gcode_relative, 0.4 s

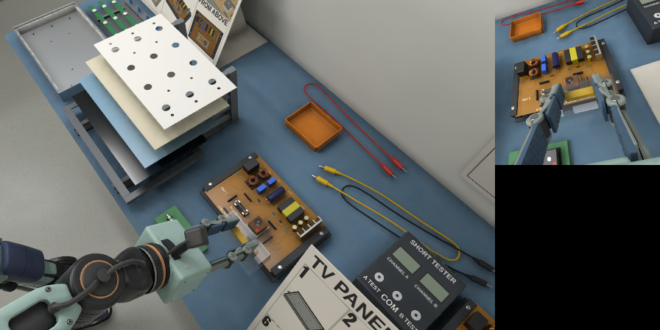R 589 -71 119, 70 30 -64, 39 -92 -1, 43. Base. Camera 545 -307 754, 13 50 -85, 97 -26 0

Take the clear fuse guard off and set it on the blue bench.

G91 G1 X-15.1 Y-28.4 Z-40.5 A0.0 B0.0 C0.0 S30.8
